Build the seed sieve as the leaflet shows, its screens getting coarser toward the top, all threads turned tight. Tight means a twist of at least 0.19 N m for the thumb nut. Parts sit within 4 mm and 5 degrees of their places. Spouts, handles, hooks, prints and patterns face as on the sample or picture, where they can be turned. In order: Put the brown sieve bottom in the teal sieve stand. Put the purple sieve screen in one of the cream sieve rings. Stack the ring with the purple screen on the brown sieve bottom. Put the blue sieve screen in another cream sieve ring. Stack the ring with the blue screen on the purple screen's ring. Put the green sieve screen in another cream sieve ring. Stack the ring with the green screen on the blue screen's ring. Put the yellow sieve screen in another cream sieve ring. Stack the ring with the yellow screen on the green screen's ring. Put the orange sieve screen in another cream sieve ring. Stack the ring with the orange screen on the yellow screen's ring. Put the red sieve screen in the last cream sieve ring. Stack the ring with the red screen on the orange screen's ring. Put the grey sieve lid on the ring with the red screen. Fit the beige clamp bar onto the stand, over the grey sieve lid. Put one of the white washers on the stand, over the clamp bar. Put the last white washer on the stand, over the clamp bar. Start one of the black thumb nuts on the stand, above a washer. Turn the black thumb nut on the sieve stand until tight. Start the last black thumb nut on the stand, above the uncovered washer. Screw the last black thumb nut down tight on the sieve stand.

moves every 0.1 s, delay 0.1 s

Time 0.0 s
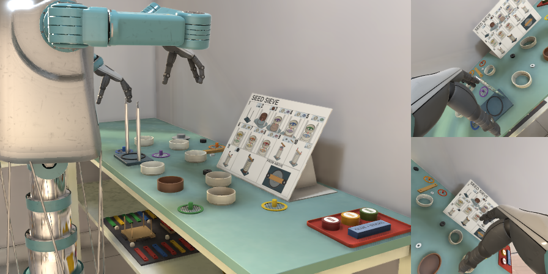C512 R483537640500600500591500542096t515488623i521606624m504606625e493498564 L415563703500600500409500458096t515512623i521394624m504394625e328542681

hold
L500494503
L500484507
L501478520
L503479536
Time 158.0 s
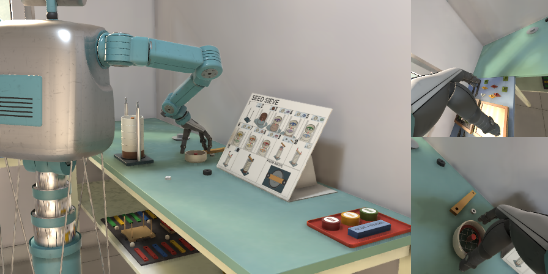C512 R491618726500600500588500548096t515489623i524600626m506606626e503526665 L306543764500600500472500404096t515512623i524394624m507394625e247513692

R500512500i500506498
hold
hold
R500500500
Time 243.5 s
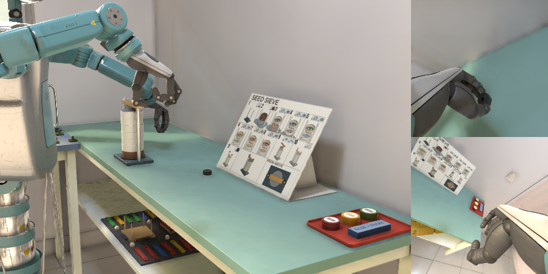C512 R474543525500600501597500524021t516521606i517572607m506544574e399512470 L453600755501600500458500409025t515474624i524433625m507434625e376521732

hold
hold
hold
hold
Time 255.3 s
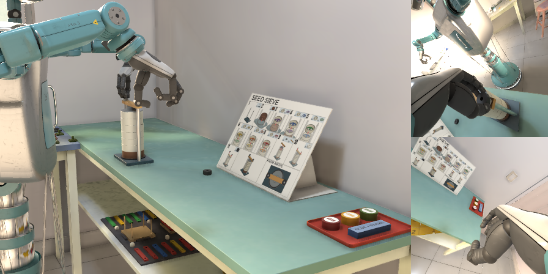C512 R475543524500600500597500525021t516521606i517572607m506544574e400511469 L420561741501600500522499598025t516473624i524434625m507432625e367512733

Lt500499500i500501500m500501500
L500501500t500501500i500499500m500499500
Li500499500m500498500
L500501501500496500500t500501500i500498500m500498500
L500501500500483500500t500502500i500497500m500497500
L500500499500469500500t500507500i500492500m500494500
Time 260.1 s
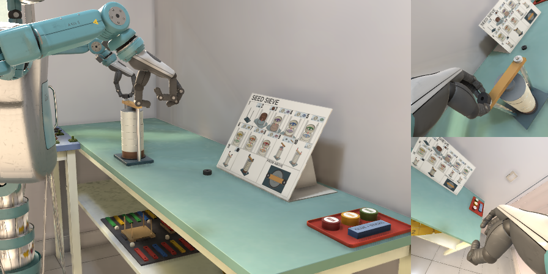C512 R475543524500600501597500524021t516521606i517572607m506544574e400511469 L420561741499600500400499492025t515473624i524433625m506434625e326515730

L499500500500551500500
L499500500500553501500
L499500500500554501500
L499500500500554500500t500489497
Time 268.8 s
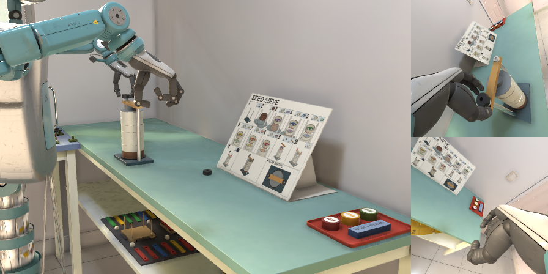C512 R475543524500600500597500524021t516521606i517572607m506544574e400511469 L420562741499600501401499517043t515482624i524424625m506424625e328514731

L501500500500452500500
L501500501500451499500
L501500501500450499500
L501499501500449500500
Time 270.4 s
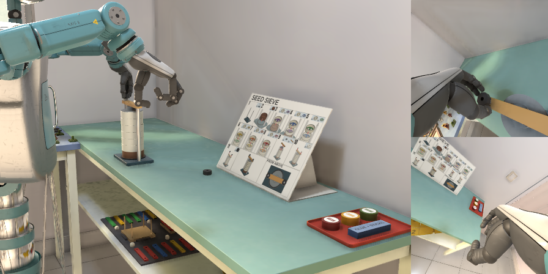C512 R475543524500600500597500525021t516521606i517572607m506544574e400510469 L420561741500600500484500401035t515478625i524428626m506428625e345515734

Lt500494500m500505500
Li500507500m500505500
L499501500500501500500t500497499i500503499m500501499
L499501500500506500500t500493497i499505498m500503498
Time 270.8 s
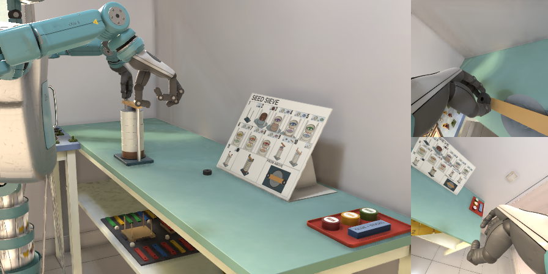C512 R475543524500600500597500524021t516521606i517572607m506544574e400510469 L420561741500600500484500401026t515475625i524434626m506433626e345515734

L499501500500513500500t501487496i499507497m500505497
L500500500500529500500t501486496i498508498m500506498
L500500500500544500500
L499500500500552500500e458498490
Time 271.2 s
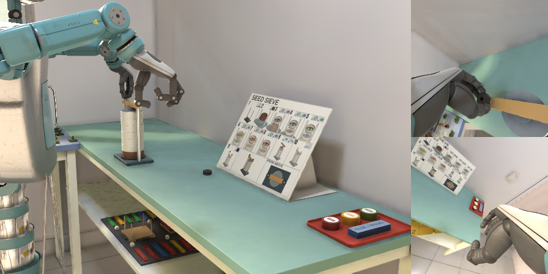C512 R475543524500600501597500525021t516521606i517572607m506544574e400510469 L420562741499600500456500410025t516473624i524434625m506433625e335513733

L499500500500554499500t500487497
L499500500500552499500i499508498
L499500500500549499500e488501496
L499500500500547500500
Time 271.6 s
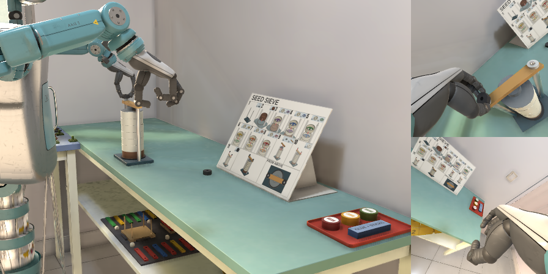C512 R475543524500600501597500525021t516521606i517572607m506544574e400511469 L420562741500600500407500464024t516473624i524434626m506433625e325513730

L499500501499547500500
L500500501499548500500
L500500500500551500500
L499500500500553500500
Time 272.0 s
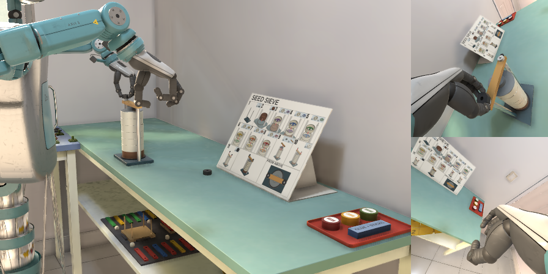C512 R475543524500600501597500524021t516521606i517572607m506544574e400511469 L420562741500600500405500531024t516473624i524434626m506433625e332514732

L500500500500554500500
L500500500500554500500
L500500500500554500500
L500500500500554500500e554498500
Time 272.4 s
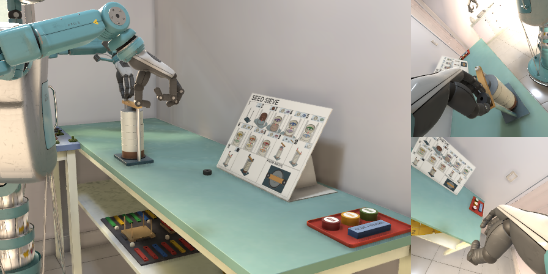C512 R475543524500600500597500525021t516521606i517572607m506544574e400511469 L420562741500600500446500584024t515473624i524434626m506433625e346514734

L500500500501554500500
L500500500501544500500
L500500500501524501500
hold
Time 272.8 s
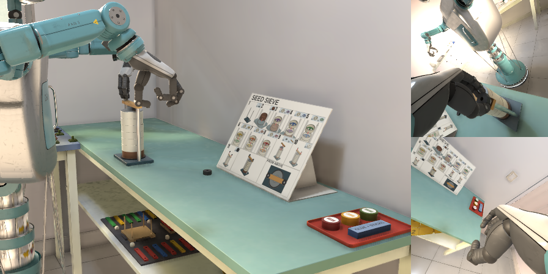C512 R475543524500600500597500525021t516521606i517572607m506544574e400511469 L420562741501600499519501598024t515473624i524434626m506433625e367514733

hold
hold
L499500500500500500500t500490498i499506499m500505499
L499501500t500496499i500502499m500502499
Lt500501500i500499500m500499500
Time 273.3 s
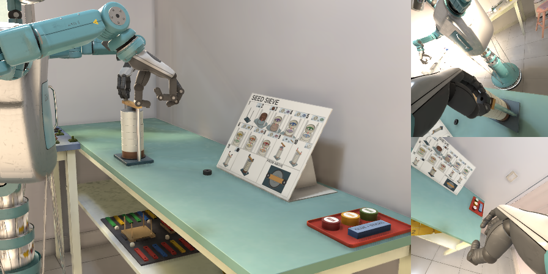C512 R475543524500600500597500525021t516521606i517572607m506544574e400511469 L420562741500600500522500598025t515474624i524434626m506433625e367514733

L500501500500498500500t500501500
L500501500500486500500t500501500i500498500m500498500
L500500500500472500500t500502500i500497500m500497500
L500500499500460500500t500505500i500493500m500494500
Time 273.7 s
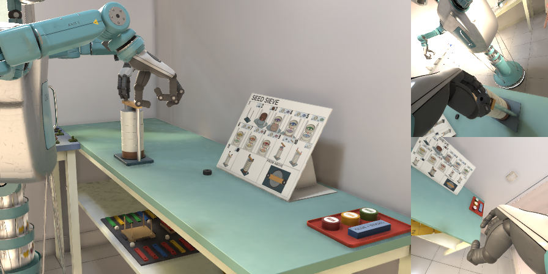C512 R475543524500600500597500525021t516521606i517572607m506544574e400511469 L420562741500600500509500600028t515476624i524433626m506431625e366514733

L500500499500453500500t500508500i500490500m500493500
L500500499500449500500t500506500i500493500m500495500
L500499499500448499500i500497500
L500499499500448499500
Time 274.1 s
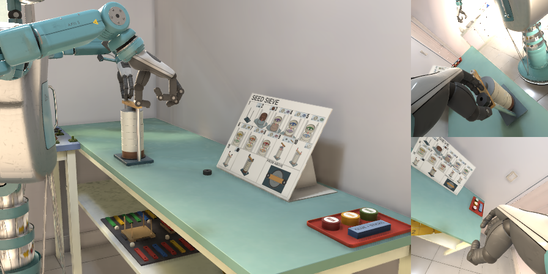C512 R475543524500600501597500525021t516521606i517572607m506544574e400511469 L420562741499600501437499578043t515482624i524423626m506424625e343514734

L501499500500449499500
Re500500499 L501500500500450499500e464501491
L501500500499451499500
L501499499499452499500
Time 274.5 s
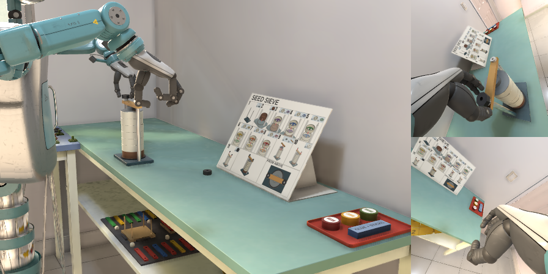C512 R475543524500600500597500525021t516521606i517572607m506544574e400511469 L420562741499600501403499525043t515483624i524424626m506424625e330514732

L500500499499453500500
L501500500500452500500
L501500501500451500500
L502499501500450499500
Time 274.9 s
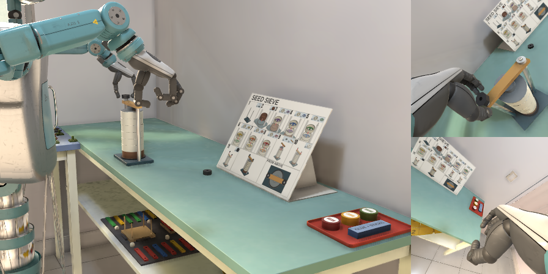C512 R475543524500600500597500524021t516521606i517572607m506544574e400511469 L420562740499600500413499450043t515483624i524424626m506424625e327513730

L501499502500449499500
L501500502501448500500
L501500501501448500500
L500500500500461500500
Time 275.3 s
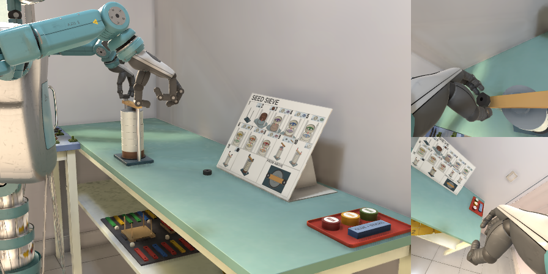C512 R475543524500600500597500524021t516521606i517572607m506544574e400511469 L421562741500600500460500408043t515483624i524424626m506424625e336514733

L500500500500481500500
hold
hold
L500500500500500501500
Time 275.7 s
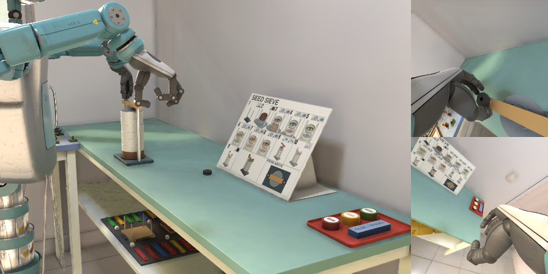C512 R475543524500600500597500525021t516521606i517572607m506544574e400511469 L421562741501600500485500401043t515483624i524424626m506424625e346515734

hold
hold
L499499501500497500500t500496500i500504500m500503500
L498499502499495500500t500494500i500506500m500505500
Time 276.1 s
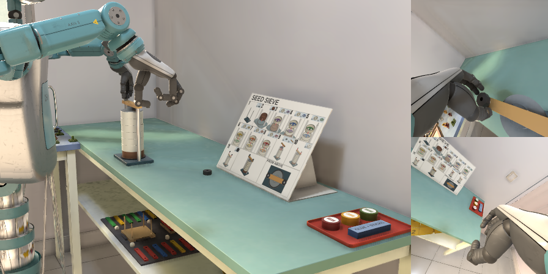C512 R475543524500600500597500525021t516521606i517572607m506544574e400511469 L421562741500600500487500401042t515482624i524424626m506425625e346515734

L499500501499494500500i500506500
L499501500500495500500t500495500i500506500m500505500
L500501500t500496500i500506500m500505500
L500500500500499500500t500496500i500506500m500505500
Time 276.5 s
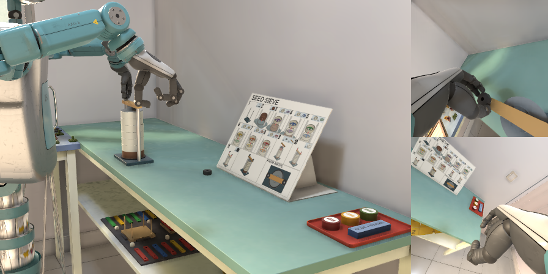C512 R475543524500600500597500524021t516521606i517572607m506544574e400511469 L420562741500600500494500400031t515476624i524431626m506430625e347515735

Lt500501500i500506500m500505500
Li499501499m500505500
Lt500496499i499504499m500501499
L500500499500501500500t501490498i499505498m500502499
L500500499500506500500t501485497i499509498m500504498
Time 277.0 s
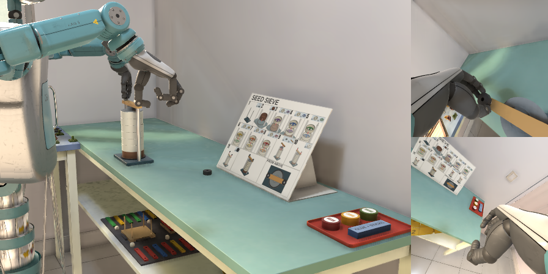C512 R475543524500600500597500524021t516521606i517572607m506544574e400511469 L420562741500600500494500400026t515475624i524434626m506434625e348515735

L500500500500513500500t501491498i499507498
L500500500500530500500
L500500500500546500500
Re500500499 L499500499500554500500t501491498e454497490
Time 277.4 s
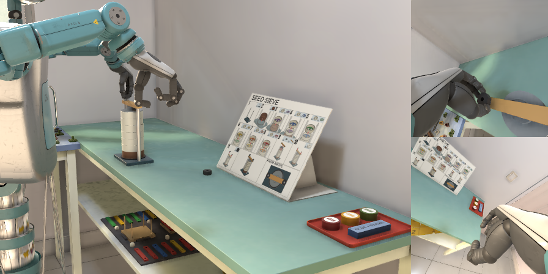C512 R475543524500600500597500525021t516521606i517572607m506544574e400511469 L420562741500600500464500407025t515475624i524435625m506434625e342514734

L499500499500554500500t501489498i499507498
L499500499499551499500t501488498i499509498m500505498
L499500499499548499500t501488497m500506498
L499500500500547500500i498509498
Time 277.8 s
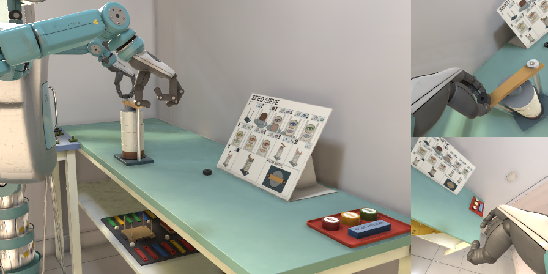C512 R475543524500600501597500524021t516521606i517572607m506544574e400511469 L420562741499600500407499464024t515473624i525434626m506433625e325513730

L499500500500546500500
L499500500499547500500
L499501500499550500500
L499501500500552500500
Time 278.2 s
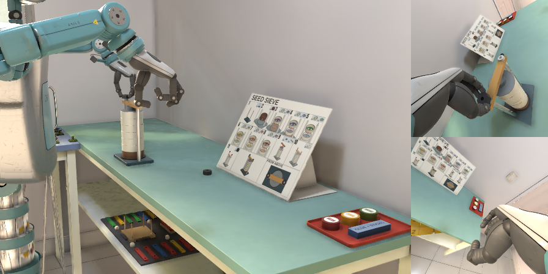C512 R475543524500600500597500524021t516521606i517572607m506544574e400511469 L420562741500600500405500532025t515473624i524434626m506434625e330513731

L499500500500554500500
L499500500500555501500
L499500500500556501500e554500506
L499500501500556500500
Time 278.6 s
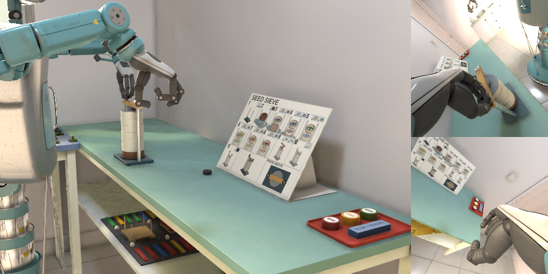C512 R475543524500600500597500524021t516521606i517572607m506544574e400510469 L420562741500600500455500589025t515473624i524434626m506433625e349515735

L499500501501556500500
L499500501501550500500
L499500501501531501500
hold
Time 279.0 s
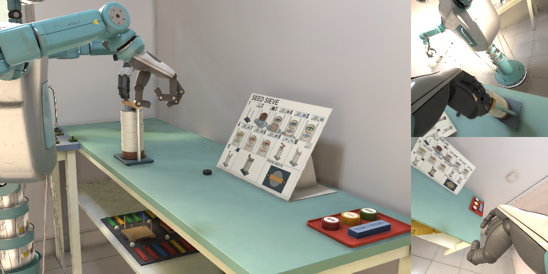C512 R475543524500600500597500524021t516521606i517572607m506544574e399510469 L420562741500600500520500598025t515473624i524434626m506433625e367515733

hold
L499500501500500500500
hold
Lt501490498
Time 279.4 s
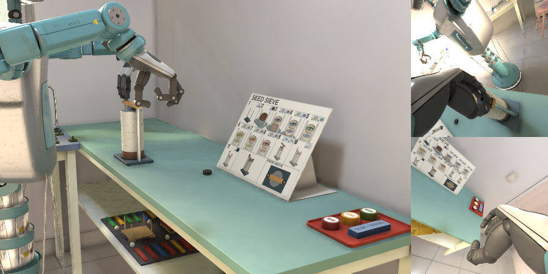C512 R475543524500600500597500525021t516521606i517572607m506544574e399510469 L420562741500600500522500598025t515473624i524434626m506433625e368515733

Lt500495499i499504499m500503499
L499501501t500501500i500499500m500499500
hold
Lt501502500i500498500m500498500
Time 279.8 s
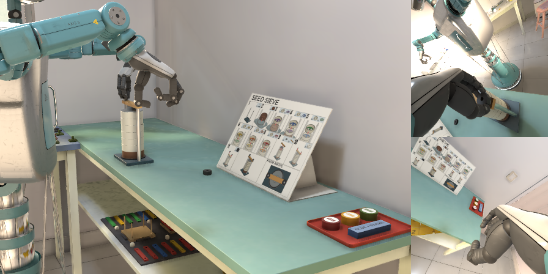C512 R475543524500600500597500525021t516521606i517572607m506544574e399510469 L420562741500600500522500598027t514475624i524433626m506432625e368515733

L499501500500491500500t501502500i500498500m500498500
L500501500500477500500t500503500i500497500m500497500
L500500500500462500500t500507500i500491499m500492500
L500500499500451500500t500506500i500493499
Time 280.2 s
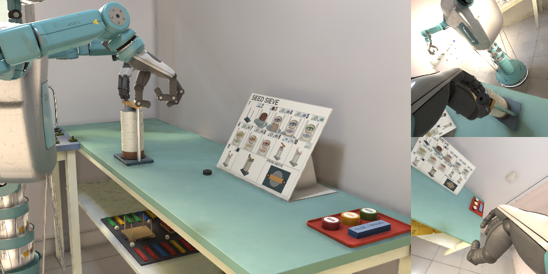C512 R475543524500600500597500525021t516521606i517572607m506544574e399510469 L420562741500600500492500600034t514478624i524429626m506428625e360515734

L500500498500445500500m500496500
L501499498500443499500
L501499499500442499500
Re500500499 L501499499500442499500e452499490
